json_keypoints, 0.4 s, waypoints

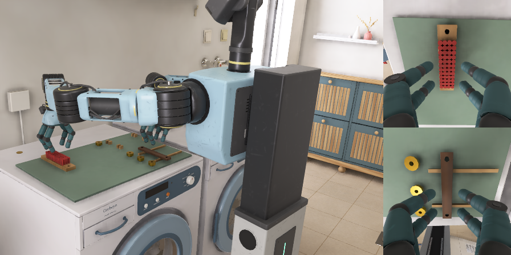R 455 -41 929, 0 0 -100, 9 -100 0, 35, tips 19 -25 131, 19 25 131, -19 25 131, -19 -25 131. L 607 279 929, 0 0 -100, 9 -100 0, 43, tips 18 29 131, 19 -29 131, -19 -29 131, -19 29 131. Base. Camera -583 848 1420, 66 -69 -30, -71 -70 6
{"right": {"points": [454.8, -41.0, 1049.2, 452.5, -13.3, 929.3, 457.3, -67.7, 929.1], "thumb": [18.6, -25.4, 131.0], "index": [18.6, 25.3, 130.7], "middle": [-18.6, 25.2, 130.8], "ring": [-18.6, -25.1, 130.7]}, "left": {"points": [606.5, 279.3, 1049.1, 609.6, 247.5, 929.2, 603.7, 309.9, 928.9], "thumb": [18.3, 29.5, 131.0], "index": [18.6, -29.4, 130.7], "middle": [-18.6, -29.2, 131.2], "ring": [-18.6, 29.3, 131.2]}, "base": [0.0, 0.0, 0.000]}

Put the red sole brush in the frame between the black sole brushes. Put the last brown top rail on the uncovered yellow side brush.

{"right": {"points": [455.4, -39.9, 997.8, 453.3, -12.3, 877.9, 457.7, -66.6, 877.7], "thumb": [18.6, -25.5, 130.9], "index": [18.6, 24.8, 130.6], "middle": [-18.6, 24.7, 130.7], "ring": [-18.6, -24.4, 130.8]}, "left": {"points": [606.8, 279.9, 1014.3, 610.2, 247.8, 894.5, 604.2, 310.7, 894.1], "thumb": [18.3, 29.7, 131.1], "index": [18.6, -29.1, 131.1], "middle": [-18.6, -29.9, 130.9], "ring": [-18.6, 29.2, 130.9]}}
